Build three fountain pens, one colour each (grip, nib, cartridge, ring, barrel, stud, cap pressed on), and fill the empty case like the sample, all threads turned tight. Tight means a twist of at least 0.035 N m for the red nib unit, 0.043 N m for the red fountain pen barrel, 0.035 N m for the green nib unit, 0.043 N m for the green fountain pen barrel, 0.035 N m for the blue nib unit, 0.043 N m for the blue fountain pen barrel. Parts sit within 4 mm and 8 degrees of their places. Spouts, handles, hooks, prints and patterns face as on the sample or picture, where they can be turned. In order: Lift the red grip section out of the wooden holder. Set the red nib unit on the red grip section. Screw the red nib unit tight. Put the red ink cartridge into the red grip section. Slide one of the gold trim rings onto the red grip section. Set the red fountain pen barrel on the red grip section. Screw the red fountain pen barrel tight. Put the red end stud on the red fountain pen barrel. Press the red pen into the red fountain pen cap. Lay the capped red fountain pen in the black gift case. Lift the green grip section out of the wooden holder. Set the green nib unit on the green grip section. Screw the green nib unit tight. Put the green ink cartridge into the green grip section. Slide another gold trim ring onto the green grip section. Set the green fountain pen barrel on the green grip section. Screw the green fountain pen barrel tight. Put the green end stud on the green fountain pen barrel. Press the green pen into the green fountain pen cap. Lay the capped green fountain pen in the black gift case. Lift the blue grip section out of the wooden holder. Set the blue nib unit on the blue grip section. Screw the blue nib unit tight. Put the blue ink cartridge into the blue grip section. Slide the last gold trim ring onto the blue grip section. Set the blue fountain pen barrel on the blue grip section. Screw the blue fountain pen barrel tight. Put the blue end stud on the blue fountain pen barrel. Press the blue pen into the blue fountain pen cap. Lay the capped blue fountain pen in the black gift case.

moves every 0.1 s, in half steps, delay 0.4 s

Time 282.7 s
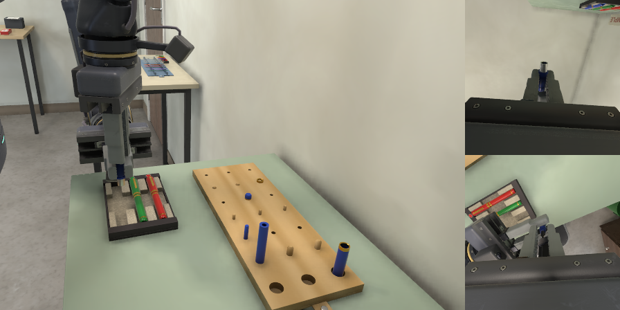C525 R460556357500600500512500401015e422443314 L461559354535500406594500535010e427482413

R497500501500382500500
R497500501500384500500
R497498501500384500500
R497498501500382500500
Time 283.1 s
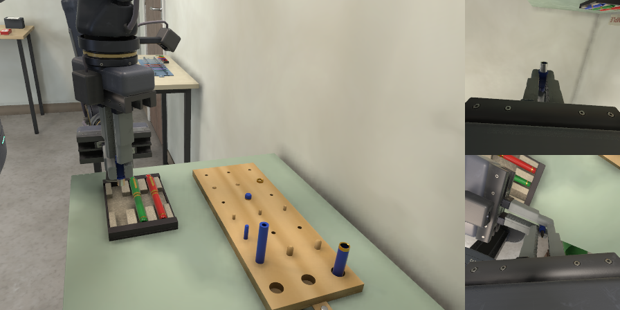C525 R460556357500600500584500446015e424445310 L461559354535500406594500535010e427482413

R498498499500382500500
R498498499500380500500
R497498501501382498500
R497500501501384498500
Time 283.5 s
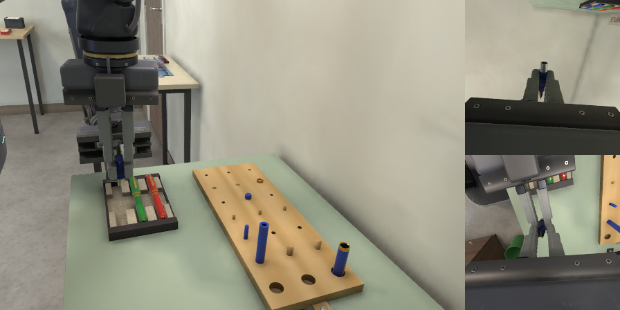C525 R459556357500600500595500532015e426446307 L461559354535500406594500535010e427482413

R497500501500384500500e517516479
R497498501500382500500
R499498502500380500500
R497498501500408500500
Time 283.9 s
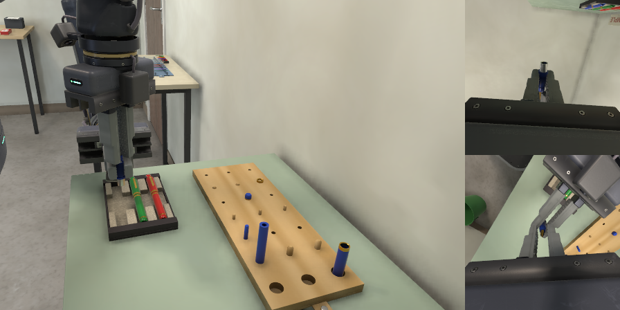C525 R460555357500600500534500594015e428448304 L461559354535500406594500535010e427482413

R497498501500458500500
hold
hold
R497498501500502500494
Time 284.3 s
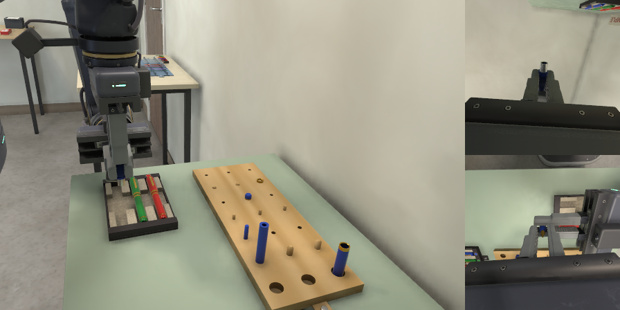C525 R460556357500600500448500585015e431451300 L461559354535500406594500535010e427482413

hold
R497498501500500500494
hold
R499500502500500500497
hold
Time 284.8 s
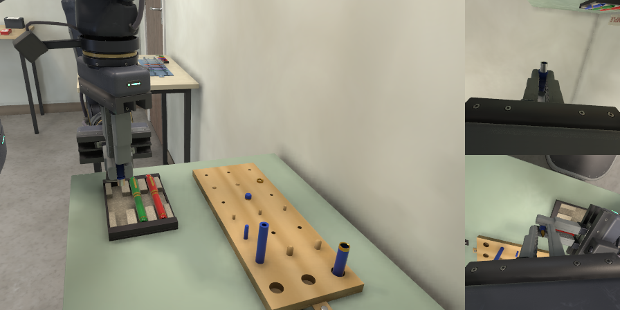C525 R459555357500600500433500574015e431452299 L461559354535500406594500535010e427482413

R497498501501500498497
R497498501501500498497
R497498501500508500500
R499500502500550500497
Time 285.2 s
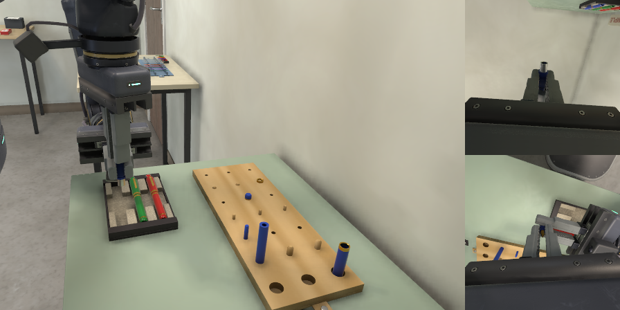C525 R460556357499600500433499574009e431452299 L461559354535500406594500535010e427482413

R499500502498594499500
R497498501498612499500
R497498501500618500500
R497500501500616500500
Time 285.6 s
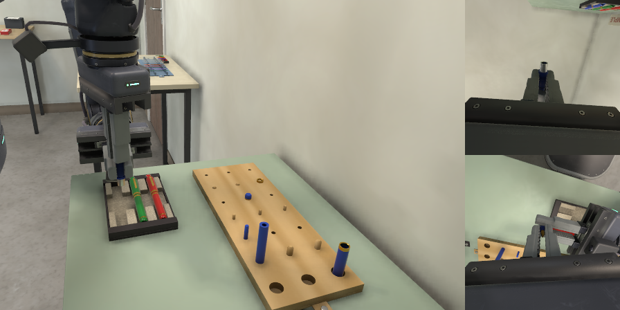C525 R459556357500600500439499579008e431452299 L461559354535500406594500535010e427482413

R497500501500618500500
R498498499498618499500
R498500499498618499500
R499500502500618500500
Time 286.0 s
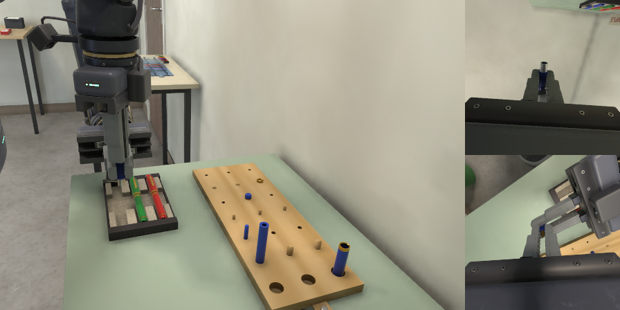C525 R459556357500600500519500598008e429449303 L461559354535500406594500535010e427482413

R497500501500616500500
R497498501498616499500
R497500501498616499500
R497500501500618500500
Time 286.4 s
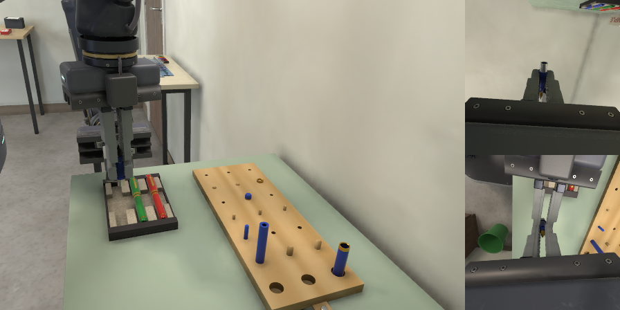C525 R459556357500600500588500547008e426447306 L461559353535500406594500535010e427482413

R498500499500616500500
R498500499500618500500
R497500501500618500500e497496510
R497500501500616500500
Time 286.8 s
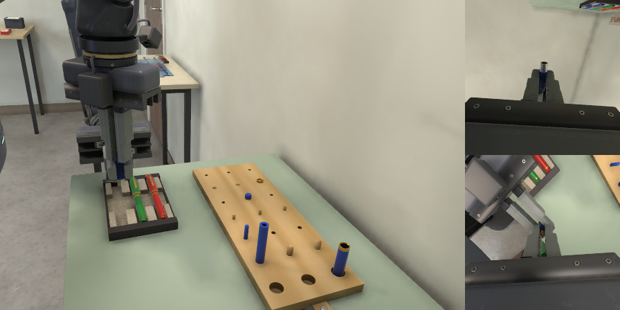C525 R459556357500600500592500461008e424445310 L461559354535500406594500535010e427482413

R497500501500618500500
R497500501498618499500
R497500501498618499500
R497500501500618500500
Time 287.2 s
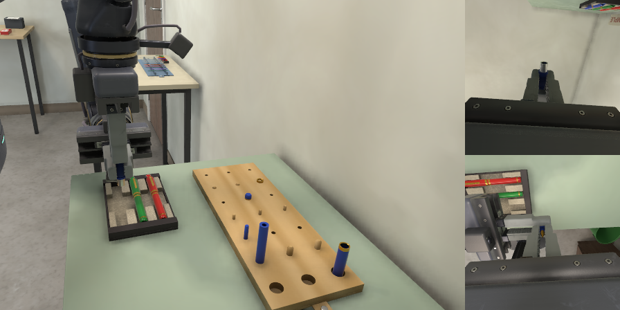C525 R460556357500600501528501404008e423443313 L461559354535500406594500535010e427482413

R497500501500618500500
R497500501500618500500
R497500501500616500500
R497500501500618500500
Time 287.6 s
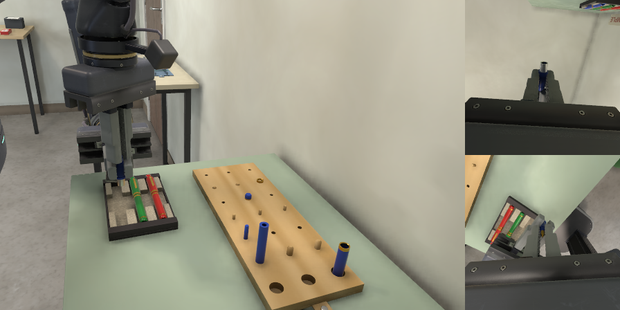C525 R459556357500600500443500418008e421442316 L461559354535500406594500535010e427482413

R497500501500608500500
R497500501500568500500
R497500501498524499500
hold
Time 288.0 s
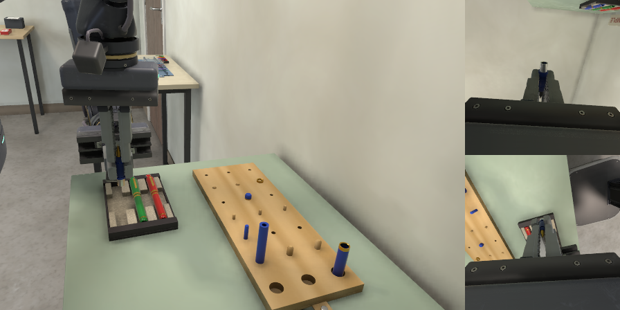C525 R459556357500600500400500493008e419441320 L461559354535500406594500535010e427482413

hold
R498500499500498500507
hold
hold
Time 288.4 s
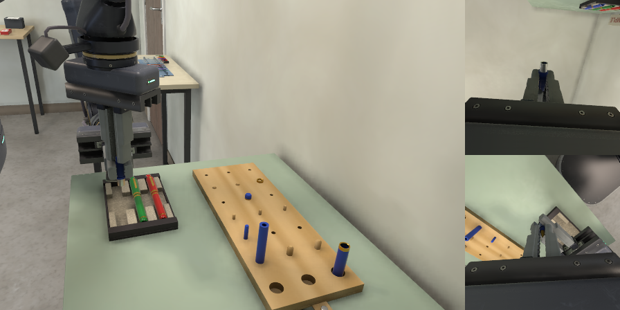C525 R459556357500600500406500535008e418440322 L461559354535500406594500535010e427482413

hold
R499498502500492500500
R497498501500450500500
R497498501501406498500e510506478
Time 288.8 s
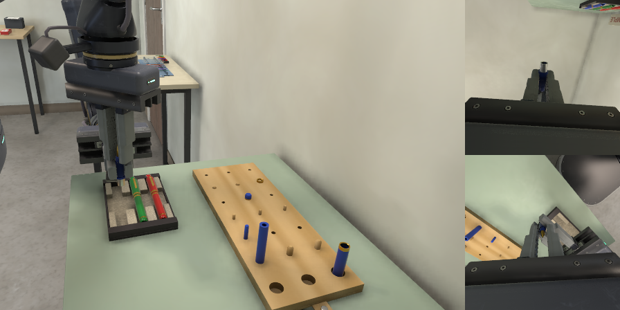C525 R459556357500600500406500534015e418440322 L461559354535500406594500535010e427482413

R497498501501386498500
R498498499500384500500
R497498501500384500500
R499498502500384500500
